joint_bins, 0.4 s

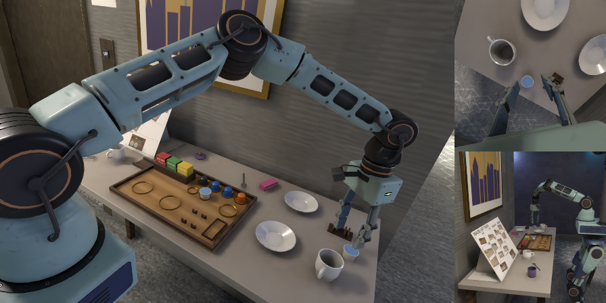R joints 12 65 -52 71 51 66 -24, 517 -391 84, 1 -2 -100, 66 75 -1, 58. Torso joints 411. Base. Camera -70 -339 521, 77 43 -46, 53 -84 10

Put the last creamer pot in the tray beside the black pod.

145 143 133 100 126 138 129 106 128 128 128 128
